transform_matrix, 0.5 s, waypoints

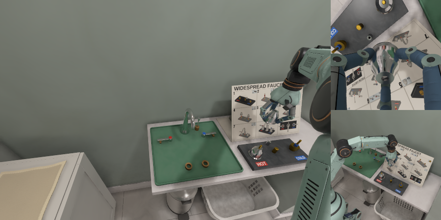R 434 -343 197, 0 1 -100, 94 35 1, 40, tips 0 -29 146, 24 13 145, -25 14 145. Base. Camera 59 196 604, 77 -12 -63, -16 -99 0
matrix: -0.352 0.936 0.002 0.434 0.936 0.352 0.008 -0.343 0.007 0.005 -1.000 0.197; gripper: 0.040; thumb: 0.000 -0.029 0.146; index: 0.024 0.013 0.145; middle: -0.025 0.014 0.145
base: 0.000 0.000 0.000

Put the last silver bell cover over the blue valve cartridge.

matrix: -0.508 0.862 0.001 0.358 0.862 0.508 0.000 -0.491 -0.001 0.001 -1.000 0.137; gripper: 0.025; thumb: 0.000 -0.011 0.139; index: 0.002 0.001 0.134; middle: -0.002 0.001 0.134
